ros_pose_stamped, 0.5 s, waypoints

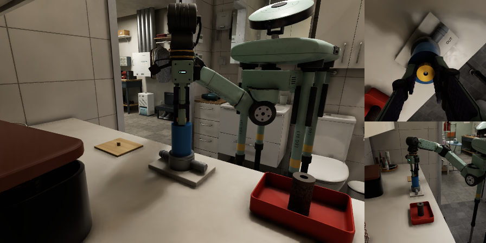R 703 -18 165, 0 0 -100, -69 -73 0, 25. Base. Camera 1092 363 297, -69 -67 -26, -70 72 0
pose: {position: {x: 0.7033, y: -0.0176, z: 0.1646}, orientation: {x: -0.929, y: 0.371, z: -0.002, w: 0.000}}
gripper: {position: 0.0252}
base: {forward: 0.0000, left: 0.0000, turn_left: 0.000}

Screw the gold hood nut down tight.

pose: {position: {x: 0.7024, y: -0.0176, z: 0.1645}, orientation: {x: -0.593, y: 0.806, z: 0.000, w: -0.001}}
gripper: {position: 0.0195}
base: {forward: -0.0001, left: 0.0001, turn_left: 0.000}
